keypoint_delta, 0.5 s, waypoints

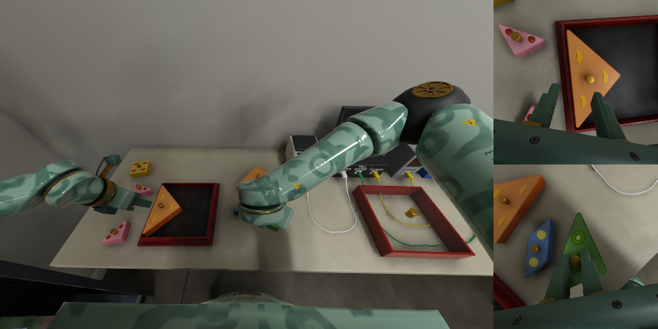R 72 445 210, 23 92 32, 82 0 -57, 15. L -333 461 253, 11 94 33, 95 -1 -30, 44. Base. Head 1 49. Camera 1428, 0 75 66, 100 0 0

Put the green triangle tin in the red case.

R455500536453499497437500537 L491500479453500539453501462 B500500500 E499499
